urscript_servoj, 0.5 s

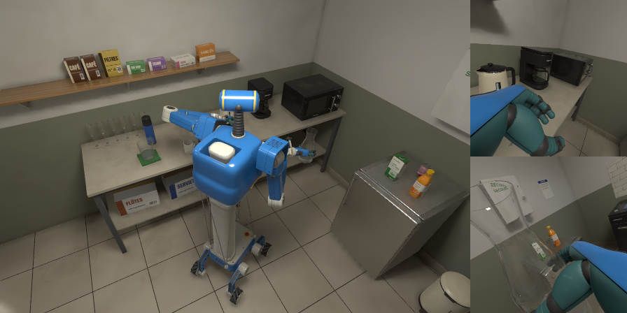R joints -6 12 -17 137 -49 -81 123, 502 -287 259, 93 -4 -35, -3 -100 2, 94, tips 15 -12 123, 20 97 126, 3 97 126. L joints -34 93 12 138 28 -22 122, 454 273 260, 32 -70 -64, -91 -42 0, 34, tips 15 -23 124, 22 -71 125, 4 -71 125. Torso joints 736. Base. Camera -969 -657 1433, 63 42 -66, 56 -83 1
servoj([-0.0965, 0.2107, -0.2892, 2.3915, -0.8584, -1.4157, 2.1506]) # right
rq_move(4) # right
set_thumb([0.015, -0.012, 0.123]) # right
set_index([0.020, 0.097, 0.126]) # right
set_middle([0.003, 0.097, 0.126]) # right
servoj([-0.5984, 1.6287, 0.2124, 2.4017, 0.4868, -0.3884, 2.1312]) # left
rq_move(165) # left
set_thumb([0.015, -0.023, 0.124]) # left
set_index([0.022, -0.071, 0.125]) # left
set_middle([0.004, -0.071, 0.125]) # left
set_torso([0.736])
set_base([0.000, 0.000, 0.0000])

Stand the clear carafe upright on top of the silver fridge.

servoj([-0.0977, 0.2114, -0.2860, 2.3959, -0.8542, -1.4164, 2.1478]) # right
rq_move(44) # right
set_thumb([0.019, 0.023, 0.128]) # right
set_index([0.021, 0.074, 0.128]) # right
set_middle([0.004, 0.077, 0.124]) # right
servoj([-0.5948, 1.6287, 0.2099, 2.4049, 0.4853, -0.3935, 2.1326]) # left
set_index([0.022, -0.072, 0.125]) # left
set_base([0.122, -0.050, -0.1947])
